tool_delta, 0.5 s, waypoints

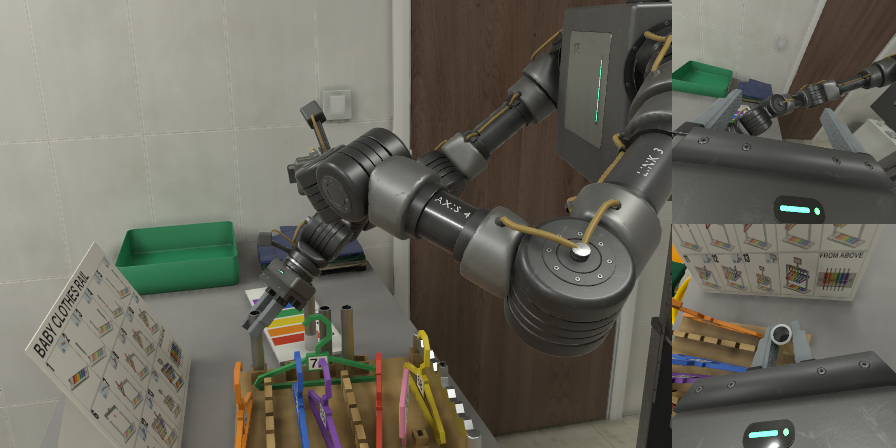R -162 503 1015, -65 68 -34, -47 0 89, 21. L 1 198 942, 4 8 100, 99 -12 -3, 110. Base. Camera 1472, -1 30 95, 100 3 0

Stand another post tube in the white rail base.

R527513467500500500479 L500500500 B500500500
